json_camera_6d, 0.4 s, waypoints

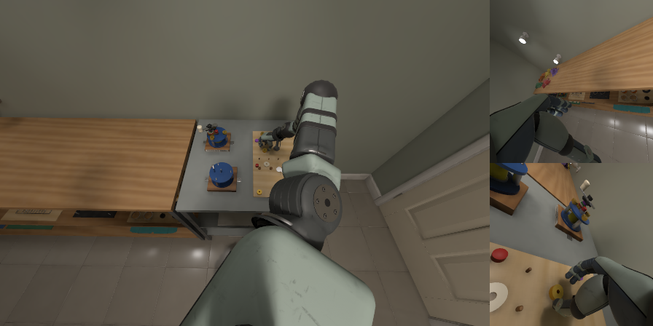R 111 -88 897, 0 57 82, -78 -52 36, 37, tips 13 15 105, 20 64 105, 5 64 105, -8 34 55. L -534 201 239, 0 57 82, 81 48 -34, 81, tips 13 10 103, 18 -89 104, 3 -89 105, -11 -90 102. Base. Head -54 55. Camera 734, 0 -57 -82
{"right": {"position": [0.111, -0.088, 0.897], "rotation": [-0.627, 0.637, -0.449, -0.779, -0.516, 0.356], "gripper": 0.037, "thumb": [0.013, 0.015, 0.105], "index": [0.020, 0.064, 0.105], "middle": [0.005, 0.064, 0.105], "ring": [-0.008, 0.034, 0.055]}, "left": {"position": [-0.534, 0.201, 0.239], "rotation": [0.586, -0.664, 0.464, 0.810, 0.481, -0.335], "gripper": 0.081, "thumb": [0.013, 0.010, 0.103], "index": [0.018, -0.089, 0.104], "middle": [0.003, -0.089, 0.105], "ring": [-0.011, -0.090, 0.102]}, "base": [0.000, 0.000, 0.000], "head": [-0.945, 0.961]}

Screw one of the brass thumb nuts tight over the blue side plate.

{"right": {"position": [0.111, -0.074, 0.918], "rotation": [-0.627, 0.636, -0.449, -0.779, -0.516, 0.356], "gripper": 0.037, "thumb": [0.013, 0.015, 0.105], "index": [0.020, 0.064, 0.105], "middle": [0.005, 0.064, 0.105], "ring": [-0.008, 0.034, 0.055]}, "left": {"position": [-0.534, 0.201, 0.239], "rotation": [0.586, -0.665, 0.463, 0.810, 0.481, -0.335], "gripper": 0.081, "thumb": [0.013, 0.010, 0.103], "index": [0.018, -0.089, 0.104], "middle": [0.003, -0.089, 0.105], "ring": [-0.011, -0.090, 0.102]}, "base": [0.000, 0.000, 0.000], "head": [-0.944, 0.961]}
